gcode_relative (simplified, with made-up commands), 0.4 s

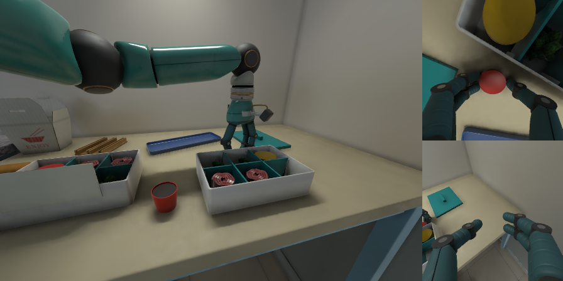R 531 -145 173, 81 16 -56, 19 -98 -1, 36, tips 0 -27 145, 12 26 147, -12 26 146. L 556 184 17, 0 0 -100, -96 30 -1, 45, tips 0 33 146, 12 -29 147, -12 -30 146. Base. Head 32 20. Camera 187 49 195, 80 49 -35, 53 -85 0

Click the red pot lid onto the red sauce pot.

T1 G91 G1 X0.0 Y0.0 Z0.0 A0.0 B0.0 C0.0 S35.9
T2 G91 G1 X-0.2 Y-0.2 Z1.6 A0.0 B0.0 C0.0 S27.9
T2 M100 (thumb) 0.0 -2.9 -1.8
T2 M100 (index) 0.0 1.9 -0.9
T2 M100 (middle) 0.0 2.7 -0.7
